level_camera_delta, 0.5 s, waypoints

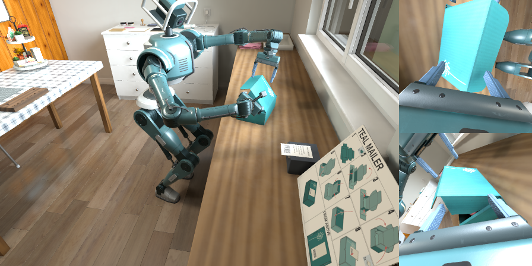R 247 565 1111, 38 30 88, 71 51 -48, 100. L 315 503 1260, -21 97 -10, -88 -14 46, 91. Base. Camera 694, -2 56 83, 100 4 0

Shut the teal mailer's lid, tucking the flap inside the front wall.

R500499500500500500500 L486537508509500516519 B500500500
